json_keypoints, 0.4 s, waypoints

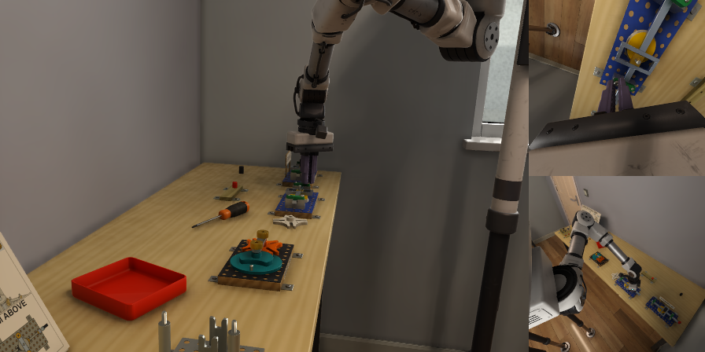R 575 83 58, 0 1 -100, 60 80 1, 7. Base. Camera 108 1233 350, 45 -87 -23, -89 -46 3
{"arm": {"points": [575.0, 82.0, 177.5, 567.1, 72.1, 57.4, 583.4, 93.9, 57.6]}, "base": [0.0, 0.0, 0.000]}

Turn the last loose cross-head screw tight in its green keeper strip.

{"arm": {"points": [574.6, 81.2, 176.5, 561.5, 64.7, 56.3, 588.2, 100.0, 56.7]}, "base": [0.1, 0.0, 0.000]}
